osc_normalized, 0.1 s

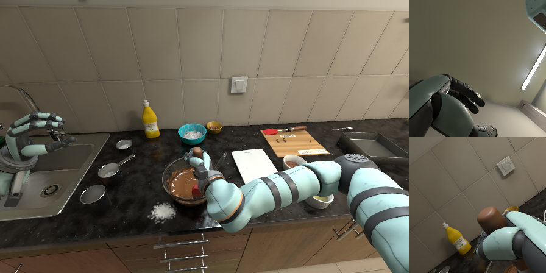R 456 24 242, 51 85 -14, 86 -52 -3, 0, tips 10 54 91, 18 36 62, 4 31 58. L 407 254 375, 21 -98 5, 15 -2 -99, 30, tips 13 -18 104, 18 -61 106, 3 -60 105. Base. Head -6 33. Camera 107 -7 565, 80 -8 -59, -10 -100 1

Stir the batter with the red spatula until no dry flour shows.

[0.081, -0.036, -0.006, -0.014, -0.018, 0.001, 1.00, 0.000, 0.000, 0.000, 0.000, 0.000, 0.000, 0.000, 0.000, 0.000, 0.000, 0.000, 0.000, 0.000, 0.000, 0.000, 0.26, 0.000, 0.000, 0.000, 0.000, 0.000, 0.000, 0.000, 0.000, 0.000, 0.000, 0.000, 0.000, 0.000, 0.000]
